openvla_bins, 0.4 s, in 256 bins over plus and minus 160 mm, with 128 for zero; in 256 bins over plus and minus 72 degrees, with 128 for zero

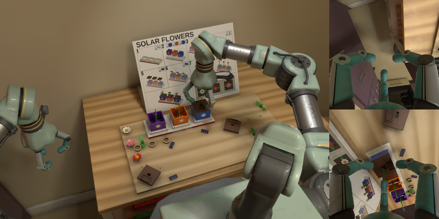R 144 -31 1047, 5 74 67, -60 56 -57, 56, tips 0 -34 136, 32 19 139, -32 19 139. L -344 144 844, 4 69 73, 82 -43 37, 42, tips 0 29 133, 25 -14 133, -25 -14 133. Base. Camera 847, -3 -69 -73

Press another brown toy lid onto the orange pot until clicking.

148 126 113 126 82 85 140 128 121 132 130 129 128 126 129 129 128 128 128 128 128 128 75 128 128 128 128 128 128 128 128 128 128 128 128
